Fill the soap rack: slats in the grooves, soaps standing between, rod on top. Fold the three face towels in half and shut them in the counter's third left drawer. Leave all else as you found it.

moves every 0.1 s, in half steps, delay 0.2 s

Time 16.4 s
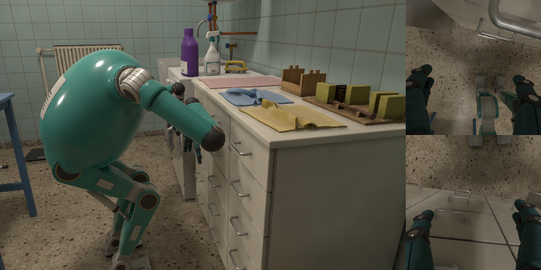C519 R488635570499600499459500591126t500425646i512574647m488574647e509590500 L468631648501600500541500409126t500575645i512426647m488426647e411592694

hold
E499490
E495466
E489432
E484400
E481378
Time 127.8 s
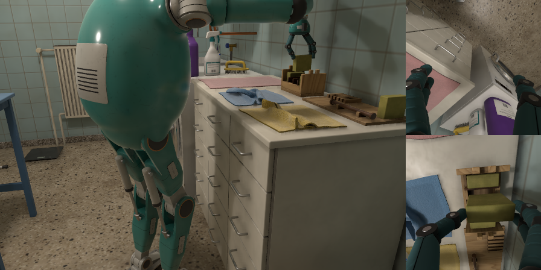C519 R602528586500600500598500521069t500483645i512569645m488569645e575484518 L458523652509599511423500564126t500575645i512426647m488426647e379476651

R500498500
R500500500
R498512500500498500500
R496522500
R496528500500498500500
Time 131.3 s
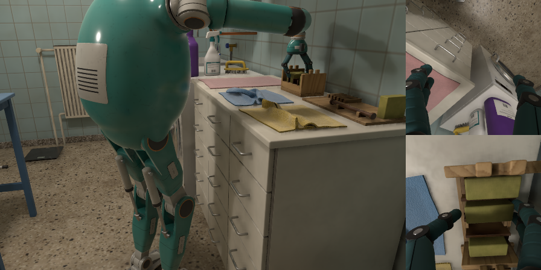C519 R602547586500600500597500523082t500470644i512569647m488570646e574493517 L458523652509599511423500564126t500575645i512426647m488426647e379476651

Ri500508497m500499500
Rt500501500i500503499
Rt500502500i500498501m500500501
Ri500497502m500500501
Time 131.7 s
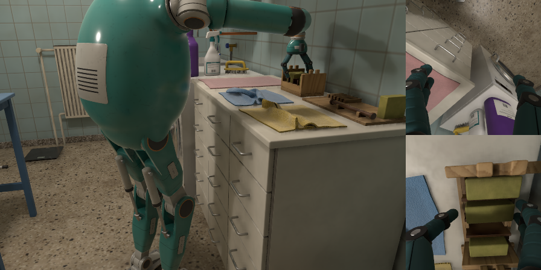C519 R602547586500600500597500523092t500467645i512577645m488574645e574493517 L458523652509599511423500564126t500575645i512426647m488426647e379476651

R500498500t500502499
R500484500m500500501
R500468502t500501499
R500458502e502474498
R498460500i500499500
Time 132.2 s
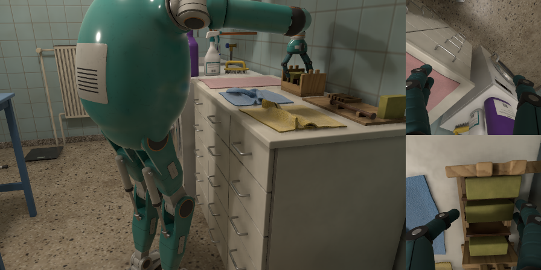C519 R602544586500600500597500523088t500469644i512575646m488574646e575491517 L458523652509599511423500564126t500575645i512426647m488426647e379476651

R500460498
R500462500
R500476500
hold
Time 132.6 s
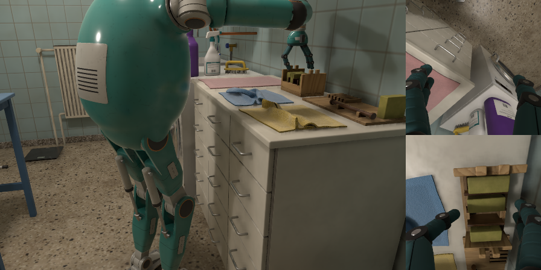C519 R601536586500600500597500523087t500470644i512574646m488574647e575487517 L458523652509599511423500564126t500575645i512426647m488426647e379476651

hold
R513486471t500477502i500495500m500496500
R526474438i500487500m500488500
R534478419
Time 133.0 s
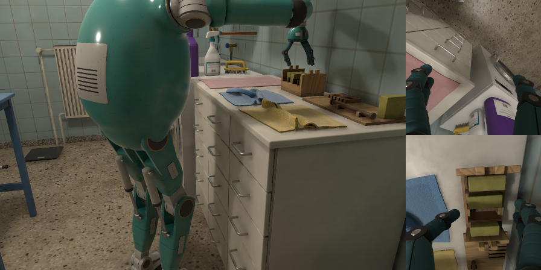C519 R601534585500600500597500523088t500469644i512573646m488574647e576486515 L458523653509599511423500564126t500575645i512426647m488426647e379476651

R532496413i500489500m500490500
R532502413i500489500m500490500
R532504413t500498500i500495500m500490500
R532502413i500495500m500497500
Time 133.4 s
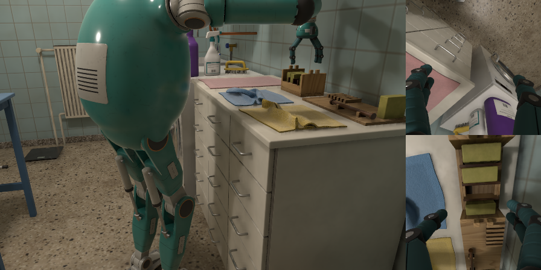C519 R607530570500600500597500523097t500447646i512561647m488562647e577484503 L458523652510599511423500564126t500575645i512426647m488426647e379476651

R532502413i500497500m500497500
R535502411t500497500i500500499m500501500e490480433
R535504411t500502500i500497500m500496500e488478437
R534502413t500502499i500499500m500498499
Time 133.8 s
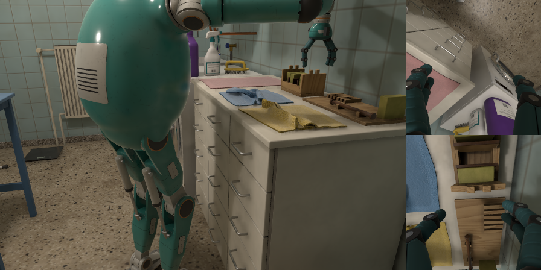C519 R615531549500600500597500523091t500446646i512553647m488555647e576481484 L458523652510599511423500564126t500575645i512426647m488426647e379476651

R532502413t500506500i500495501m500497500
R532502413t500512500i500490500m500492500
R535502411t500499500i500501500m500500499
R533502411500498500500i500503500m500501500
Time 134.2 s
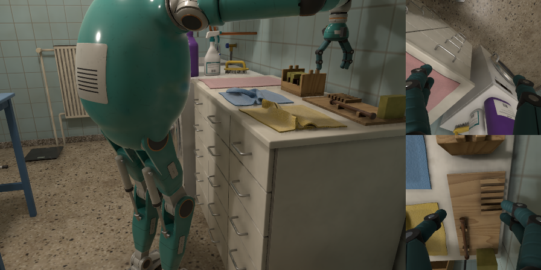C519 R622531530500600500597500523086t500448646i512551647m488552647e573477472 L458523653510599511423500564126t500575645i512426647m488426647e379476651

R533502411
R532502413
R534502413
R535502411
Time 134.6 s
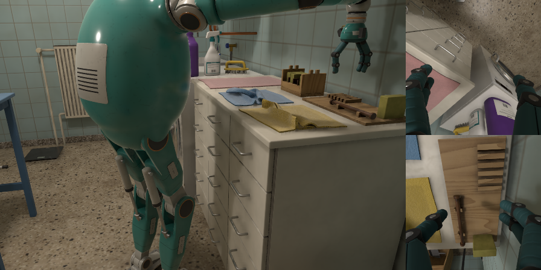C519 R629532511500600500597500524087t500447646i512551647m488552647e569474465 L458523652510599511423500564126t500575645i512426647m488426647e379476651

R533502411
R533502411
R532504415
R529514432
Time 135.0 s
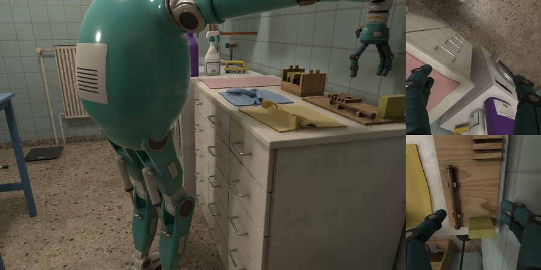C519 R636532492500600501597500524088t500447645i512552647m488552647e567473461 L458523652510599511423500564126t500575645i512426647m488426647e379476651

R523524448
R522528456
R522526460
R514518477
